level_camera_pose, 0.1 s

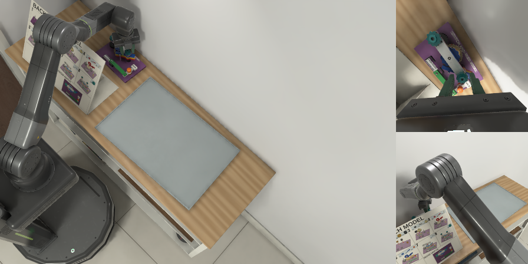R -157 1438 963, 0 100 0, 95 0 31, 37. Base. Camera 2376, 10 92 37, 99 -11 0
R461859491500600500595500531037 B500500500

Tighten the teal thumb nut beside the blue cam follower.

R461859491500600500574500567036
